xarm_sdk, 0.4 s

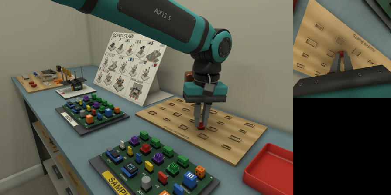R 711 -266 34, 0 0 -100, -58 81 0, 12. Camera 216 -405 313, 77 52 -38, 56 -83 0
arm.set_servo_cartesian([711.0, -266.0, 34.0, 179.8, 0.0, -144.4])
arm.set_gripper_position(91)

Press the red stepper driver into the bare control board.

arm.set_servo_cartesian([710.2, -262.2, 61.3, 180.0, 0.0, -142.9])
arm.set_gripper_position(0)
